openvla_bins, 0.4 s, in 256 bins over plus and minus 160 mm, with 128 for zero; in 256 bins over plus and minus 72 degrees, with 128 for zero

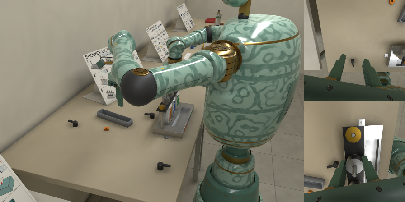R 110 -75 1434, 0 89 45, 99 6 -11, 35. L -99 -2 1029, 0 89 45, 52 -38 77, 39. Base. Camera 730, 0 -89 -45

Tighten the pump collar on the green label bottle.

128 128 128 128 140 134 58 128 128 128 128 128 128 91 128 128 128
